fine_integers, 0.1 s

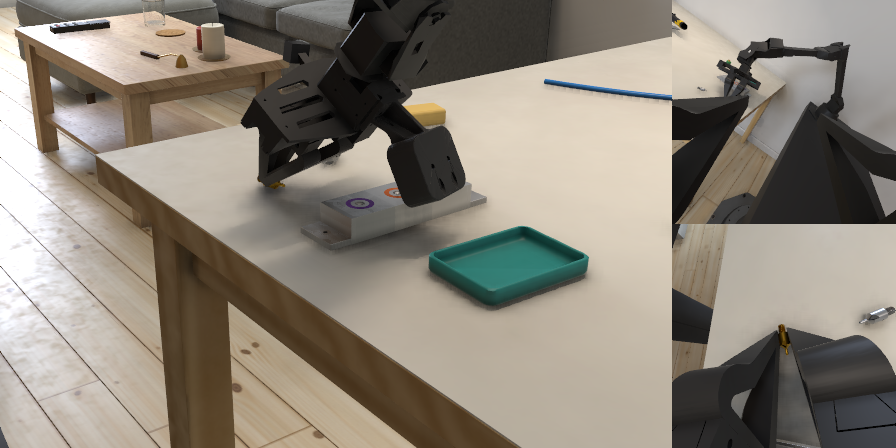R 443 -55 14, -22 58 -79, 93 36 0, 8. L 241 154 225, 33 -94 -12, -89 -35 29, 66. Camera 132 -674 275, 47 79 -40, 86 -51 0
44274,-5550,1353,-14407,-21028,-5015,846,24091,15392,22548,16483,-8341,11821,6600

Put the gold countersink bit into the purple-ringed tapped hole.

44348,-5570,2107,-14528,-20978,-5015,0,24097,15391,22545,16481,-8326,11830,6600
